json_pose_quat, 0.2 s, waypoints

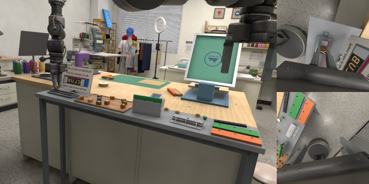R 586 -240 247, 0 0 -100, 0 -100 0, 110. L 138 522 49, 0 0 -100, 73 68 0, 20. Base. Camera 152 -589 295, 38 89 -24, 93 -37 8
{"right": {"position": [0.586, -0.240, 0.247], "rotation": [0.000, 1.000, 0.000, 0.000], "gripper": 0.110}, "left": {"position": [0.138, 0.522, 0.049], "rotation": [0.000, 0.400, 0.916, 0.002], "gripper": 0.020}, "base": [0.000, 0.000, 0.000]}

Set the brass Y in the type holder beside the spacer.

{"right": {"position": [0.585, -0.240, 0.247]}, "left": {"position": [0.137, 0.522, 0.047], "rotation": [0.001, 0.399, 0.917, 0.001], "gripper": 0.000}}
